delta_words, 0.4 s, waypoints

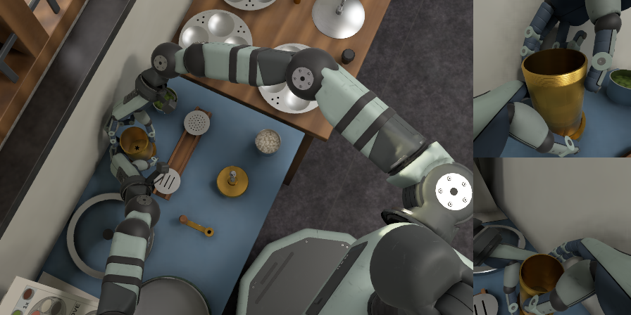R -210 1181 323, 4 79 -61, -100 0 -7, 63, tips 13 -1 104, 20 75 106, 5 73 105, -9 34 55. L -207 1256 316, 30 74 60, 90 -1 -43, 64, tips 12 -1 105, 18 -78 106, 7 -77 105, -9 -36 46. Base. Camera 1272, 1 97 23, 100 -1 0

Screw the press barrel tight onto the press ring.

R right 0 tipaway 0 close 7t500500500i500493500m500492500r500500499 L down 1 tipaway 0 close 16t503461495i500520499m499521497r500500500 B500500500
